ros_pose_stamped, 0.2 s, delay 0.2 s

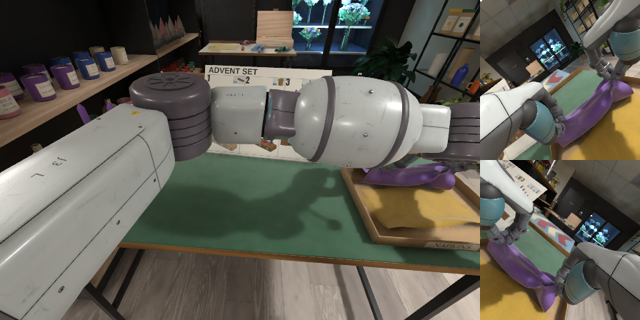R 744 -534 97, 28 0 -96, 94 18 27, 0, tips 21 53 151, 29 68 154, 6 65 152. L 739 -352 91, 26 0 -97, -95 17 -26, 0, tips 22 -52 151, 30 -70 154, 7 -67 152. Base. Head 4 37. Camera 264 6 444, 80 6 -60, 7 -100 0
right_pose: {position: {x: 0.7439, y: -0.5342, z: 0.0970}, orientation: {x: 0.634, y: 0.760, z: 0.091, w: 0.107}}
right_gripper: {position: 0.0000}
right_thumb: {thumb_x: 0.0211, thumb_y: 0.0527, thumb_z: 0.1510}
right_index: {index_x: 0.0294, index_y: 0.0681, index_z: 0.1540}
right_middle: {middle_x: 0.0060, middle_y: 0.0651, middle_z: 0.1523}
left_pose: {position: {x: 0.7390, y: -0.3519, z: 0.0909}, orientation: {x: -0.639, y: 0.758, z: -0.084, w: 0.101}}
left_gripper: {position: 0.0000}
left_thumb: {thumb_x: 0.0219, thumb_y: -0.0520, thumb_z: 0.1509}
left_index: {index_x: 0.0302, index_y: -0.0696, index_z: 0.1539}
left_middle: {middle_x: 0.0065, middle_y: -0.0672, middle_z: 0.1522}
base: {forward: 0.0000, left: 0.0000, turn_left: 0.000}
head: {pan: 0.069, tilt: 0.647}

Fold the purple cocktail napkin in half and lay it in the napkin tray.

right_pose: {position: {x: 0.7213, y: -0.5348, z: 0.0844}, orientation: {x: 0.634, y: 0.759, z: 0.098, w: 0.109}}
right_gripper: {position: 0.0003}
right_thumb: {thumb_x: 0.0243, thumb_y: 0.0711, thumb_z: 0.1433}
right_index: {index_x: 0.0297, index_y: 0.0533, index_z: 0.1479}
right_middle: {middle_x: 0.0065, middle_y: 0.0622, middle_z: 0.1502}
left_pose: {position: {x: 0.7163, y: -0.3518, z: 0.0795}, orientation: {x: -0.637, y: 0.758, z: -0.088, w: 0.111}}
left_thumb: {thumb_x: 0.0242, thumb_y: -0.0699, thumb_z: 0.1437}
left_index: {index_x: 0.0293, index_y: -0.0545, index_z: 0.1478}
left_middle: {middle_x: 0.0059, middle_y: -0.0644, middle_z: 0.1510}
base: {forward: 0.0000, left: 0.0002, turn_left: 0.000}
head: {pan: 0.070, tilt: 0.646}
